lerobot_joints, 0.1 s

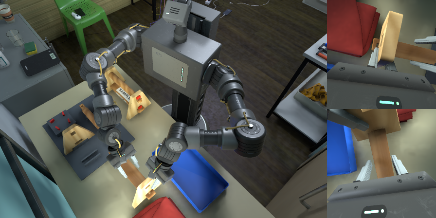R joints 107 -7 -112 63 -43 26 -84, 615 142 898, 9 49 -87, 98 -19 0, 57. L joints 113 40 -109 109 -65 -10 -33, 611 255 911, 49 -9 -87, -19 -98 0, 18. Torso joints 594. Base. Camera 810 467 1880, -45 -34 -83, -60 80 0
{"right_j1.pos": 106.8, "right_j2.pos": -7.2, "right_j3.pos": -111.9, "right_j4.pos": 63.1, "right_j5.pos": -42.9, "right_j6.pos": 26.4, "right_j7.pos": -84.1, "right_grip.pos": 51, "left_j1.pos": 113.2, "left_j2.pos": 40.1, "left_j3.pos": -108.8, "left_j4.pos": 109.3, "left_j5.pos": -65.0, "left_j6.pos": -10.0, "left_j7.pos": -32.7, "left_grip.pos": 16, "t1.pos": 594.1, "forward.pos": 0.0, "left.pos": 0.0, "turn_left.pos": 0.0}

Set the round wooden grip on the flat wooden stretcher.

{"right_j1.pos": 110.0, "right_j2.pos": -0.1, "right_j3.pos": -109.7, "right_j4.pos": 72.7, "right_j5.pos": -44.4, "right_j6.pos": 25.0, "right_j7.pos": -83.0, "right_grip.pos": 43, "left_j1.pos": 113.3, "left_j2.pos": 40.3, "left_j3.pos": -108.7, "left_j4.pos": 109.5, "left_j5.pos": -64.8, "left_j6.pos": -10.0, "left_j7.pos": -32.5, "left_grip.pos": 1, "t1.pos": 594.1, "forward.pos": 0.0, "left.pos": 0.0, "turn_left.pos": 0.0}
